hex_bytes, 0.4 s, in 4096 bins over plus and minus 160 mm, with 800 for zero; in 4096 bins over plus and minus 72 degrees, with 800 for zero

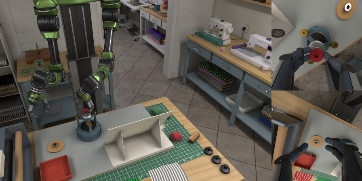R -596 886 1096, 0 100 1, 60 -1 80, 45, tips 0 -32 145, 12 30 146, -12 30 146. L -327 915 1155, 0 100 -1, -94 0 34, 31, tips 0 25 145, 12 -23 147, -12 -23 146. Base. Camera 1971, 0 55 83, 100 0 0

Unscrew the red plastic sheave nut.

800800800800800800A448008008008008008008008008008117FD8028018024FCE6280079C7DC8008427E88008427EC800800800
